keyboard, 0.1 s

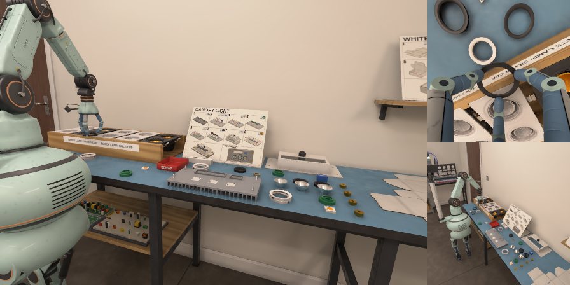R -640 218 1145, -1 100 -1, -20 1 98, 56, tips 0 -35 146, 31 18 147, -32 19 146. Base. Camera 1150, 1 22 98, 100 -3 0

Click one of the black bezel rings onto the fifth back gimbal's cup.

> d23 r1 w5 x15
